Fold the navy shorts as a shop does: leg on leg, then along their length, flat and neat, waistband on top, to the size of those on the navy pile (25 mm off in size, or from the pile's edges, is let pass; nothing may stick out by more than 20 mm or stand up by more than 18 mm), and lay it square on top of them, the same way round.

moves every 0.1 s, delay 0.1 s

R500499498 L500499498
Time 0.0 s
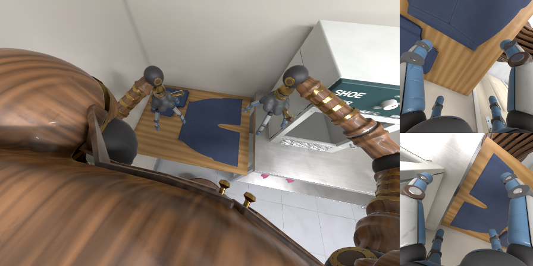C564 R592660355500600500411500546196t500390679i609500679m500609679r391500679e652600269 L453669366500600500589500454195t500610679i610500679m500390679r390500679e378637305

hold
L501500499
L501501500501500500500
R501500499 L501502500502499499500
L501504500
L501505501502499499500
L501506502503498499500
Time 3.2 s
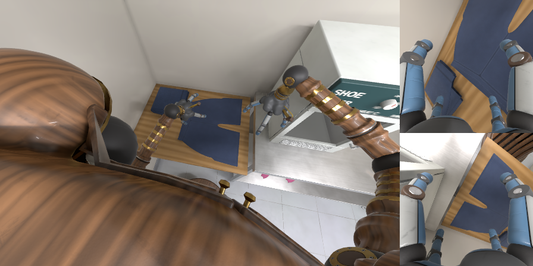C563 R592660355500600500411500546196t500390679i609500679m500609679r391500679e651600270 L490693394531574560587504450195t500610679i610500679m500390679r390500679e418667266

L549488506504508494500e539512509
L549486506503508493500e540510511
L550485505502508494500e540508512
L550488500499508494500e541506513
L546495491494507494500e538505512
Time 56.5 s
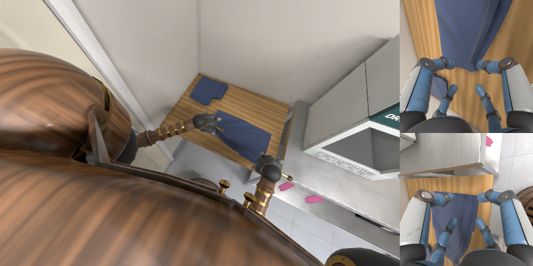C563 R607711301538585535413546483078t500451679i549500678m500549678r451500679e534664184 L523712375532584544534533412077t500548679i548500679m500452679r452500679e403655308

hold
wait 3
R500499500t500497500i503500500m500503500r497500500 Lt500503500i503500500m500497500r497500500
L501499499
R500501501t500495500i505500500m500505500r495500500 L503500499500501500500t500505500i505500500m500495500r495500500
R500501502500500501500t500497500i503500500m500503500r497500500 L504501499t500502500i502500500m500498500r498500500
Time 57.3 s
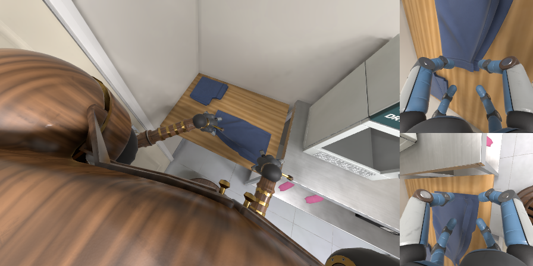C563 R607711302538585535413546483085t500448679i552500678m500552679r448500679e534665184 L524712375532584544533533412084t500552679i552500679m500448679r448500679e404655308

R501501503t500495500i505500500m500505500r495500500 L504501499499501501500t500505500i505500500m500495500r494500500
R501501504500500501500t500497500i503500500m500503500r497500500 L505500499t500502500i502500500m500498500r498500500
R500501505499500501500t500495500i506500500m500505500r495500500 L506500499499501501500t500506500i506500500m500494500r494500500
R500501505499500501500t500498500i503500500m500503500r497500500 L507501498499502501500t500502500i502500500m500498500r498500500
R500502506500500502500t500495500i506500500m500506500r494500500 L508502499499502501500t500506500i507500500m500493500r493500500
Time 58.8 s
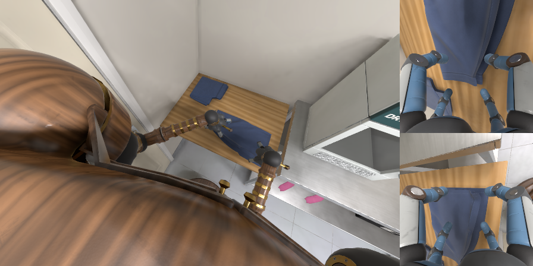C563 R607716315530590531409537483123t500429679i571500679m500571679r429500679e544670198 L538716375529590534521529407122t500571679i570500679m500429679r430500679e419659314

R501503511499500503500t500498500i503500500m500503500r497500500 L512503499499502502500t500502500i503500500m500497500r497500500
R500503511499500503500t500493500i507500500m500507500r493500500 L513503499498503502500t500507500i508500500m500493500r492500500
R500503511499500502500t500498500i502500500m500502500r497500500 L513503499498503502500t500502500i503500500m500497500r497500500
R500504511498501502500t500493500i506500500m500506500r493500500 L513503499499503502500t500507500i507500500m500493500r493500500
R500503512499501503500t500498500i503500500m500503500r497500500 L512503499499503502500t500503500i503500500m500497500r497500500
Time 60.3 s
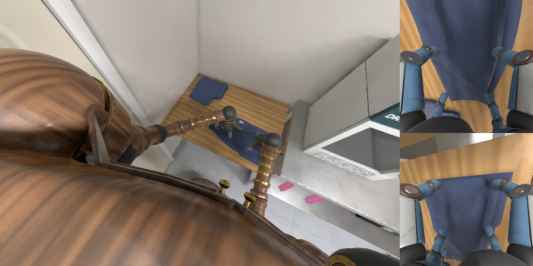C563 R606723334518596523404522483160t500410679i590500679m500590679r410500679e559673221 L558723374521596521504520402163t500591679i592500679m500408679r408500679e444658328

R500502507500500502500t500494500i506500500m500507500r494500500 L508501500499502501500t500505500i505500500m500495500r495500500
R500502506t500499500i502500500m500502500r499500500 L507501499499502500500t500501500i501500500m500499500r499500500
R499501505499501501500t500494500i507500500m500506500r494500500 L505501499499501501500t500507500i507500500m500493500r493500500
R499501504t500498500i502500500m500501500r498500500 L505501498500501501500t500502500i502500500m500498500r498500500
R500500504500500501500t500493500i506500500m500506500r493500500 L504500499500501500500t500506500i506500500m500494500r494500500
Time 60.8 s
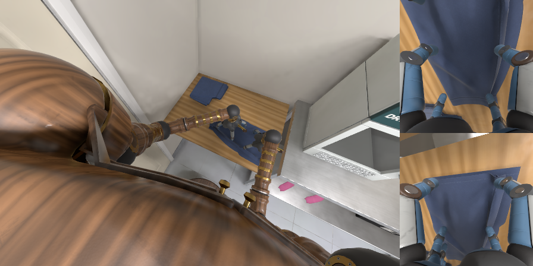C563 R606724337516596521403520484173t500404679i596500679m500596679r404500679e562673224 L562724375519596519501519402175t500598679i597500679m500403679r403500679e448656330

R500500503t500498500i502500500m500502500r498500500 L503500499500501500500t500501500i501500500m500499500r498500500
Rt500494500i507500500m500507500r494500500 L502500499t500506500i506500500m500494500r493500500
R499500500t500493500i507500500m500508500r493500500 L501500499t500506500i507500500m500493500r493500500
R499500500 L500500499500500500500t500506500
R500501500 L500501499
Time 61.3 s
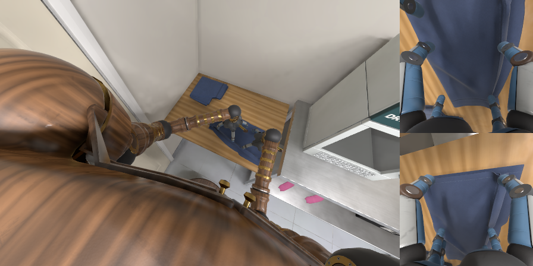C563 R606724339515596522403519484194t500393679i606500679m500607679r394500679e563673226 L563724374519596518500519402193t500606679i607500679m500393679r393500679e450656331

R500504499500500501500i501500500 L500503499
R500505499 L499505499e501498504
R500506499500500500500 L499507499e501498503
R500507499 L499507500
R499507499 L500507499
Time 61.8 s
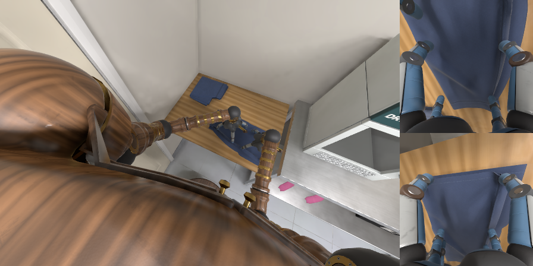C563 R606728339514597521403518483195t500393679i607500679m500607679r393500679e563673225 L563728375519597518500519402195t500607679i607500679m500393679r393500679e450656331

R499507499 L500507499
R500507499 L500506499
R500506499 L499506499
R500504499 L499504499
L500502499t500499500
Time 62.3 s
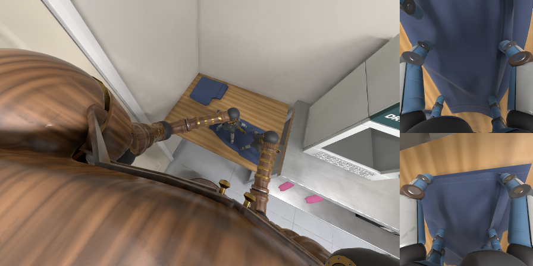C563 R606731339514597521403518483195t500393679i607500679m500607679r393500679e562673225 L563731375519597518500518402194t500607679i607500679m500393679r393500679e450656331

Rm500499500
L499500499
hold
Lr501500500
R499500499
hold
R499501499m501499500
R499501500
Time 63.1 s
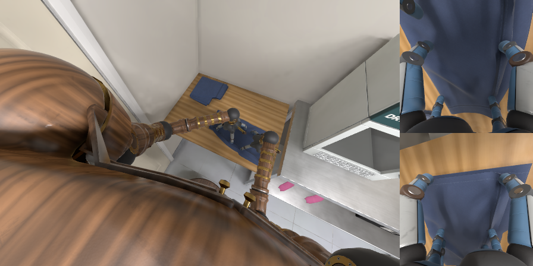C563 R606732339514597521403518483195t500393679i607500679m500607679r393500679e562673225 L563732375519597518500518402194t500606679i607500679m500393679r393500679e450657330

hold
hold
R500501499i499501500 L500500499t500501500
R500502499 L500501499
hold
R499502499 L499501499
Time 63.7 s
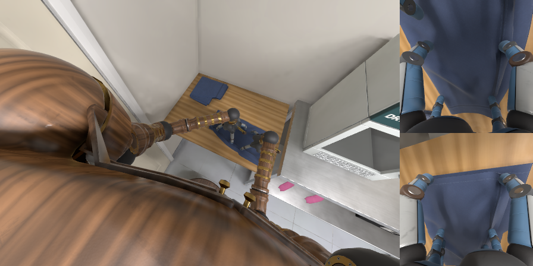C563 R606732339514597521403517483194t500393679i607500679m500606679r393500679e563673226 L563732375519597518500518402194t500607679i607500679m500393679r393500679e451657331

R498502498 L499501498
R498502496 L498501497r500500501
R497501495 L497501496t500500499
R497501495i500502500 L497501496
R497501495 L497501496r500501500
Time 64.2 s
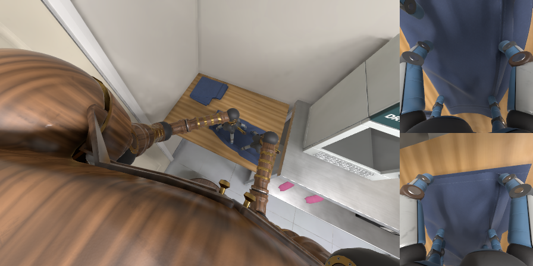C563 R605732338514597521403518483194t500393679i606499679m499606679r393500679e562673225 L562732374519597518500518402194t500606679i607500679m500393679r394499679e450657330

R497501495 L497501496
R497501495m501500500 L497501496t500501500r499502499
R498501494i501502500 L497500496
R498501494m501501500 L497500496t500502500r498503499
R498501495i502502499m502501500 L497501496
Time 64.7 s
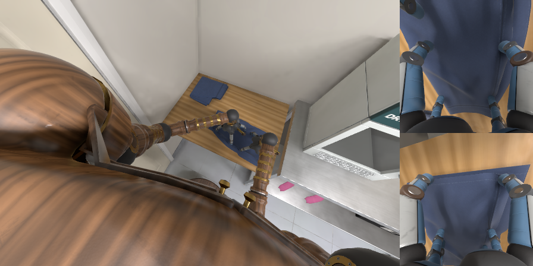C563 R604732336514597521403518483194t500393679i605500679m499606679r393500679e560673222 L561732372519597518500518402194t500606679i607500679m500393679r394499679e449658328

Ri503502499
hold
Ri503502499 Lt500501500
Ri503502499m501499500
hold
R499501498i503501499
R499501497m501499501 Lr498501500
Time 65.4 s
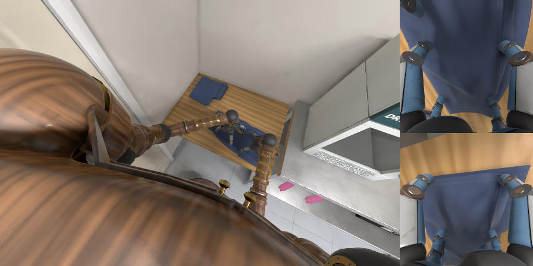C563 R604732335514597521403518483195t500393679i606501679m500607678r393500679e560673222 L561732372518597518500518402194t500607679i607500679m500393679r394500679e449658328

R499501496
R498500496
R498501495i503501500
R498501495i503500500 Lt500501500
R498501496i502500500 Lr499501499
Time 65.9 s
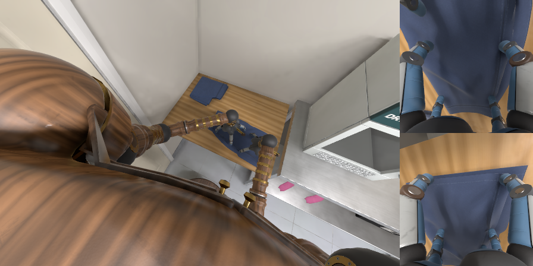C563 R603732334514597521403518484194t500393679i607501679m500606679r393500679e559673221 L561732372518597518500518402194t500607679i607500679m500393679r393500679e449658328

R498501496
R498501495
R498501495 Lr498501499
R498501495i502501499
R498501496
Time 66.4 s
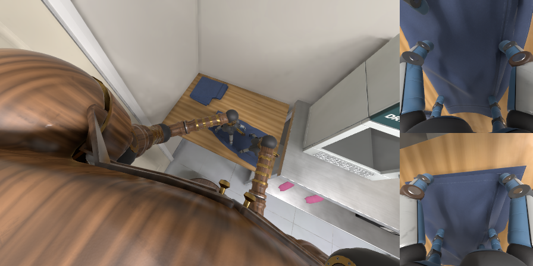C563 R602732332514597521403518484194t500393679i607500679m500606679r393500679e558673219 L561732372518597518500518402195t500607679i607500679m500393679r393500679e449658328

R499501497
Rm502501499
Lt500499500
hold
L499500499
R499500498m502501500 L499498499r499500500
R499498498 L500495499
R499497498m501501500 L500492499
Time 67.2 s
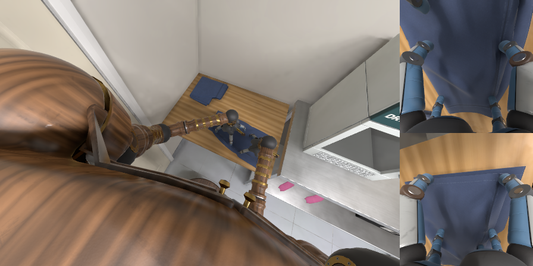C563 R602732332514597521403518484195t500393679i607500679m501607679r393500679e558673219 L561732372519597518500518402194t500607679i607500679m500393679r393500678e448658328

R500497498i502501499 L500491500500500500500r501500500e500496507
R500496499m499499500 L500491501
R500496500i499500500 L500490501
R500496500 L502489502500497500500
R500496499500501500500i498499501 L504489504500494500500
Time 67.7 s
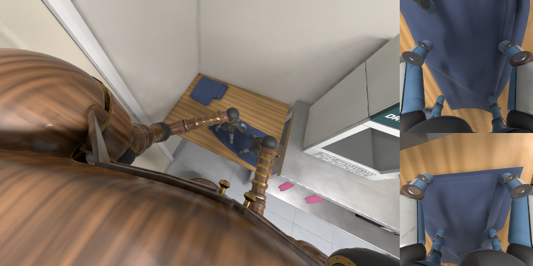C563 R602730332515597521403518484194t500393679i608501678m501607679r393500679e558673218 L561727372519597518500518402194t500607679i607500679m500393679r393500678e449657330

R501496500500502500500m499500500 L507490507500494500500
R502497501500503500500 L511490511500494500500
R502497501 L514490514501493500500
R503497502500502500500 L514491516501493500500
R503497502500502500500 L515492516500494500500e518488516
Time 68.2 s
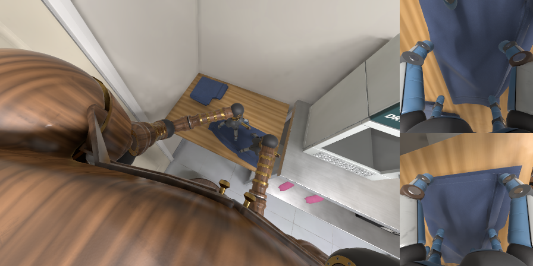C563 R603729332515597521403518487194t500393679i607500679m500606679r393500679e559673220 L567722378516597520513518403194t500607679i607500679m500393679r393500678e457654335

R503498502500502500500 L515492515500495500500e518487517
R503499501 L514493514501496499500e516489513
R502499500500501500500 L511494512501497499500
R501498500 L506496506
L501498501
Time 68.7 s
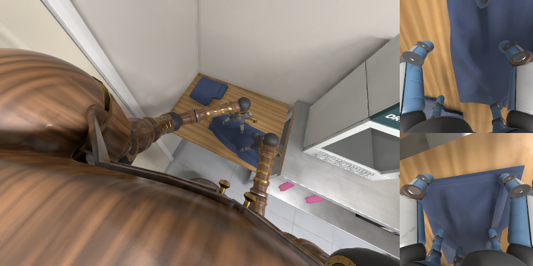C564 R605728333516597520402518490194t500393679i607500679m500606679r393500679e559673221 L574718386514597521521518404194t500607679i607500679m500393679r393500678e464649341

R499499499
hold
L500499499500499500500
R499500498 B501500500
R498500496 B503500500
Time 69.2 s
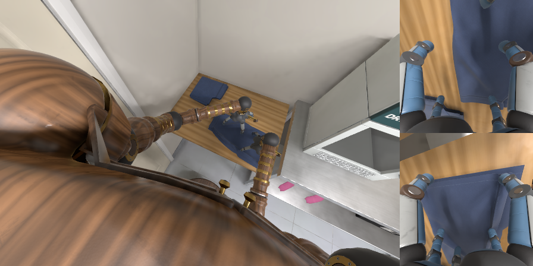C563 R605728333516597520402518490194t500393679i607500679m500606679r393500679e560673221 L574718387514597522522518404194t500607679i607500679m500393679r393500678e465649341

R497499495 B505500500
R497500493 B507500500
R496500491 B509500500
R495499490 B511500500
R494499489 B512500500
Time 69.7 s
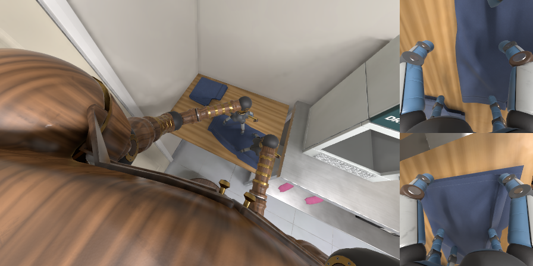C563 R603728330516597520402518490194t500393679i607500679m500606679r393500679e557673218 L574718387514597522522518404194t500607679i607500679m500393679r393500678e465649342

R493500487 B513500500
R493500486 B514500500
R493500486 B515500500
R493500486e489499491 B516500500
R493499486 B516500500
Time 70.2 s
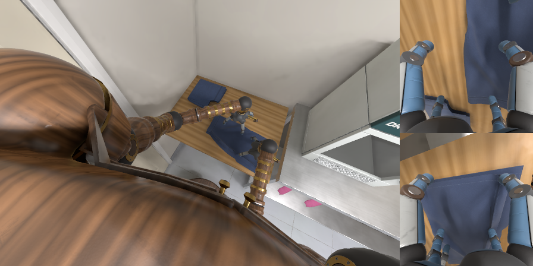C563 R599728323516597520402518490194t500393679i607500679m500606679r393500679e552673212 L574718387514597522522518404194t500607679i607500679m500393679r393500678e465649342

R493499486 B515500500
R492500486 B515500500
R493499487 B514500500
R494500488 B513500500
R494499489 B512500500
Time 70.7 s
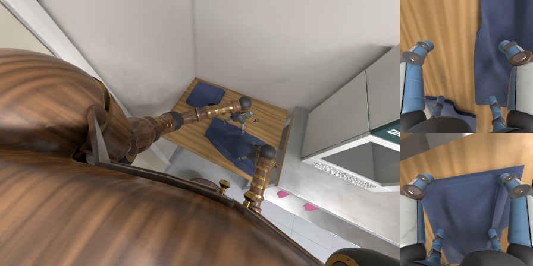C563 R596728316516597520402518490194t500393679i607500679m500606679r393500679e547672205 L574718387514597522522518404194t500607679i607500679m500393679r393500678e464649341

R495500490 B510500500
R496500492 B508500500
R496499493 L499499499 B507500500
R497499494 B505500500
hold
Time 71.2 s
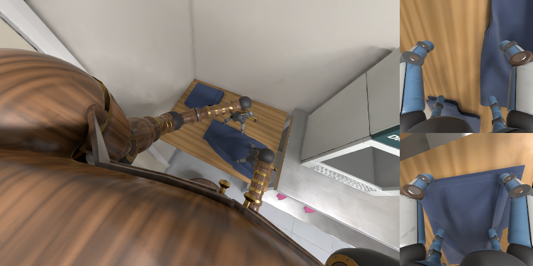C563 R594728312516597520402518490194t500393679i607500679m500606679r393500679e544671201 L574718387514597522522518404194t500607679i607500679m500393679r393500678e464649341

hold
hold
L503499497
L507500496
L513501493
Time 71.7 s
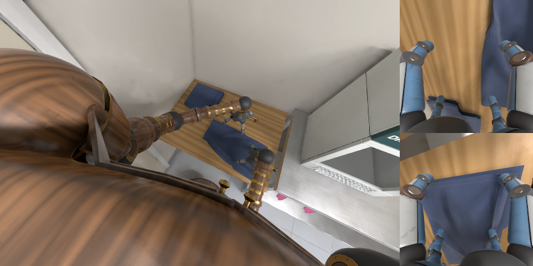C563 R594728311516597520402518490194t500393679i607500679m500606679r393500679e544671201 L575718387514597522522518404194t500607679i607500679m500393679r393500678e465649341

L518501491
L523500487
L527501485e524492503
L531502483e528491503
L533502482e531490500
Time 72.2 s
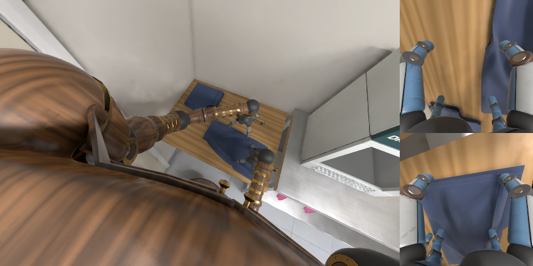C563 R593728312516597520402518490194t500393679i607500679m500606679r393500679e544671201 L588719380514597522522518404194t500607679i607500679m500393679r393500678e478645342

L534501481e532490498
L534501481e533489496
L534501482e534489495
L533502482e534488494
L531501483e532488493
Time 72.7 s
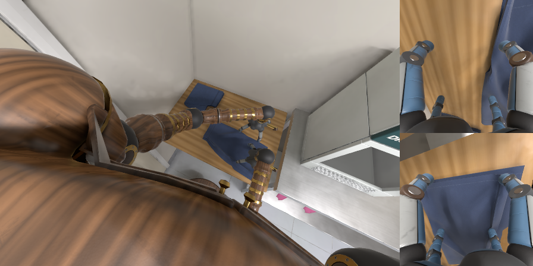C563 R593728311516597520402518490194t500393679i607500679m500606679r393500679e544671201 L605721371513597522522518404194t500607679i607500679m500393679r393500678e493640340

L528500485e529488492
L524500487
L519501488
L513500492
L507499495
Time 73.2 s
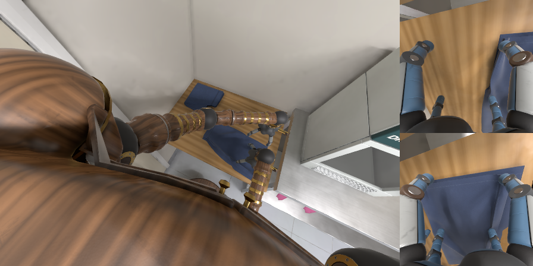C563 R593728312516597520402518490194t500393679i607500679m500606679r393500679e543671201 L620722364513597522522518404194t500607679i607500679m500393679r393500678e509634336

L502499498
L499499500
hold
hold
hold
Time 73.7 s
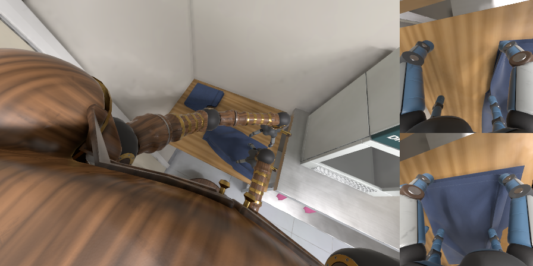C563 R593728311516597520402518490194t500393679i607500679m500606679r393500679e543671201 L623722363514597522522518404194t500607679i607500679m500393679r393500678e511633335

hold
L498499500
hold
L498499500
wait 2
L501503500
L503507501
R499500499 L504508500
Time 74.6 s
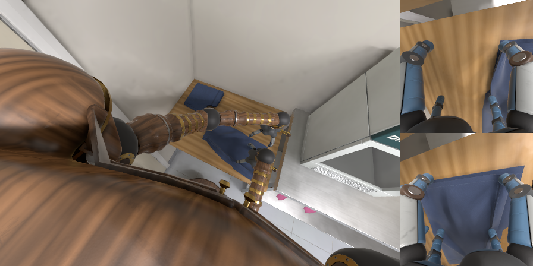C563 R593728312516597520402518490194t500393679i607500679m500606679r393500679e543671201 L623723363514597522522518404194t500607679i607500679m500393679r393500678e511633334

R499501499 L503508499
R499501499 L502507500
R499501500 L501506500
R499501500 L500506500
R499501500 L500505500
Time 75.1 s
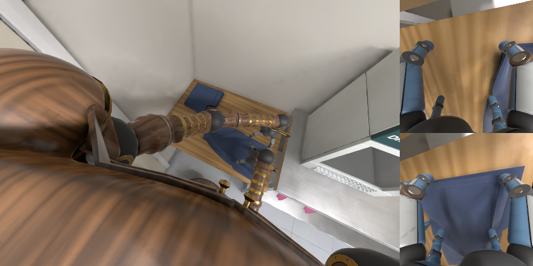C563 R593729311516597520402518490194t500393679i607500679m500606679r393500679e543671201 L625728363514597522522518404194t500607679i607500679m500393679r393500678e515632332

R499502500 L500504499
R499502500 L499503499
R499502499 L499502499
R499502499 L499502499
R498502500 L498501499r501499501
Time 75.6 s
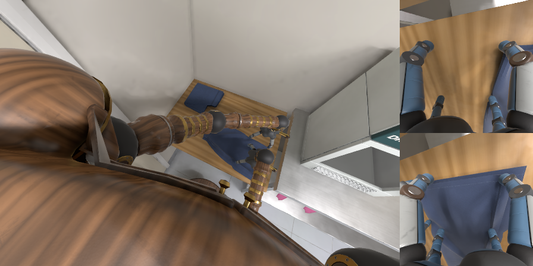C563 R593730311516597520402518490194t500393679i607500679m500606679r393500679e543671201 L625731363514597522522518404194t500607679i607500679m500393679r393501678e517632330

R498502500 L496500498
R499502500 L494500497
R499502499 L493500497
R499501499 L494499497
R499501499 L494500497
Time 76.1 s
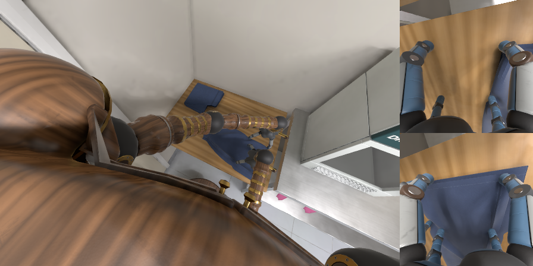C563 R593731311516597520402518490194t500393679i607500679m500607679r393500679e543671201 L624731362514597522522518404194t500607679i607500679m500393679r394500679e515634331

R499502500m500501501 L495501498
L497502499
L498502499
R499501499 L498502499r499500499
R498501498501500499500i500501499m501500499 Lr499501499
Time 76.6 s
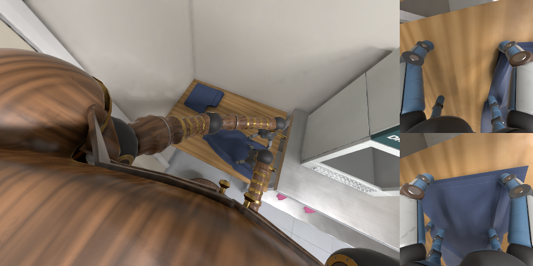C563 R593732312515597520402518490195t500393679i607500679m500607680r393500679e544671201 L622732362514597522522518404194t500607679i607500679m500393679r394499679e514635331

R497501497 Lr498501499
R497501496 L498501500
R497501495 Lr498502500
R497501495i502501500 Lt500501500
R497501495 Lr498502500
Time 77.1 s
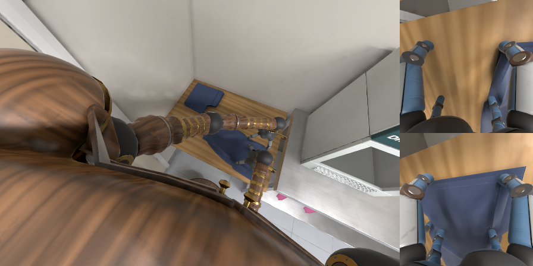C563 R593732310516597520402518490194t500393679i605500679m499607679r393500679e543670199 L622733362513597521522518404194t500607679i607500679m500393679r394499679e514635330

R497501495i503501500
R497501495
R497501495i504502499
R497501495m502501500 Lt500499500
R497501495
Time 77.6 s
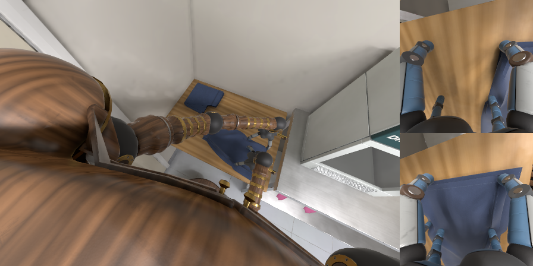C563 R592732308516597520402518490194t500393679i605499680m499607679r393500679e541670197 L622733361513597521521518404195t500608679i607500679m500393679r393501679e514634330

R497501496i505503499m503501500 Lr498500499
R498501497
Ri504503499 Lr499500499
R498501498
hold
Ri503503499
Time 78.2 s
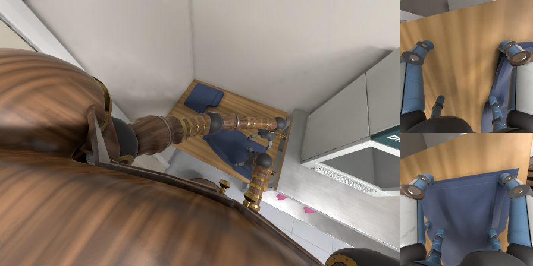C563 R592732307516597520402518490195t500393679i607500679m500607679r393500679e541669197 L622733361513597521521518404194t500607679i607500679m500393679r393501678e514635330

Ri503503498
Lr500500501
hold
Rm503500500 L499500500501500499500r500499501
L499501500
L498502500
R498501497i501501500 Lr501499500
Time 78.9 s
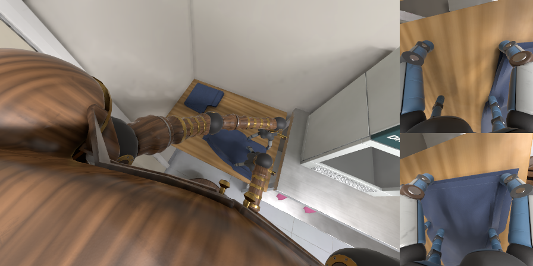C563 R592732307516597520402518490195t500393679i608501678m500607679r393500679e541669197 L622733361513597521521518404194t500607679i607500679m500393679r392500679e514634330

R497501496
R496501495
R496501495i501501500
R497501495m502501499 Lt500499501
R497501496
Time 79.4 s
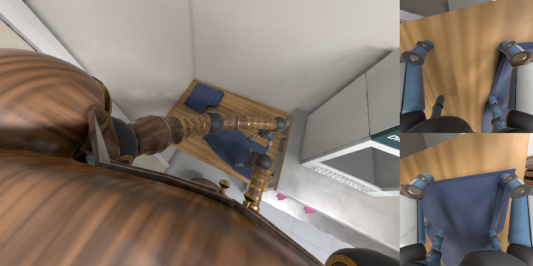C563 R591732306516597520402518490193t500393679i608501679m500605680r393500679e540669195 L622733361513597521522518404194t500607679i607500679m500393679r393500679e514634330

R496501496i501500500m501503499 Lr501500500
R496501496
R497501496i500500499m501504499
R497501495
R497501495
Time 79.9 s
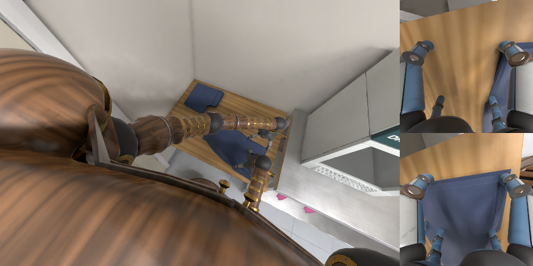C563 R590732304516597520402518490193t500393679i607500679m500606679r393500679e539669194 L622733362513597521522518404194t500606679i607500679m500393679r393500678e514635331

R497501496i501500500m501503499 Lt500500499
R497500496 Lr502500501
R497500496
hold
Ri500500501m501500500
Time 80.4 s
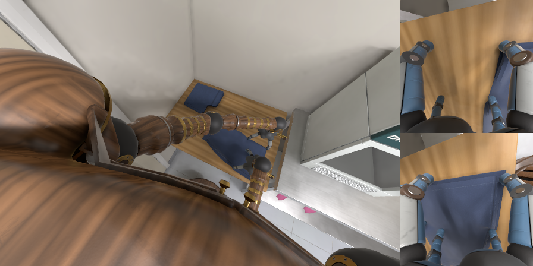C563 R589732302516597520402518490196t500393679i607500678m500608678r393500679e538668192 L622733362513597521522518404194t500607678i607500679m500393679r393500679e514634330

hold
Ri499500501 Lt500500501
Rm501499500
R499499499i499500500 L499500500
R499498499m501499501 L499498501e498499503
R499495500 L499495501e497498505
R499493500m500499501 L499491502
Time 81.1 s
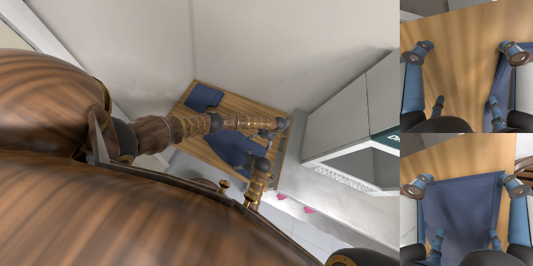C563 R589732302516597520402518490196t500393679i606500679m501608678r393500679e537668192 L622732362513597522522518404194t500607679i607500679m500393679r394500679e514634332

R499491500 L500489502
R498490499m499499500 L500487501r499500500
R499490499 L500487502
R499490500 L500487502
R499491500 L500488502
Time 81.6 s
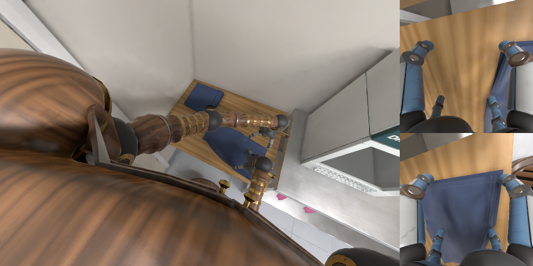C563 R589727302516597521402518490194t500393679i606500679m500606679r393500679e538668191 L623726363514597522522519404194t500607679i607500679m500393679r393500679e512633334

R499492500 L500490502
R499494500 L500492501
R499496500 L499494500
hold
hold
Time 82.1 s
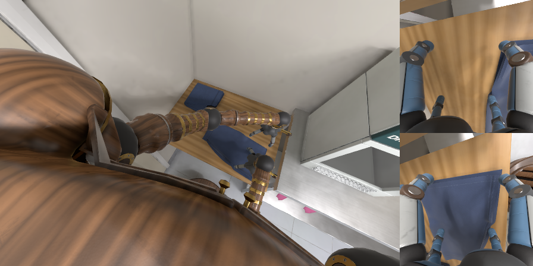C563 R589724302516597520402518490194t500393679i606500679m500606679r393500679e538668192 L623722364514597522522519404194t500607679i607500679m500393679r393500679e512633335

R499499499
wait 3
R499499500
hold
R498499500
R498499500
R499499500
hold
B500499503
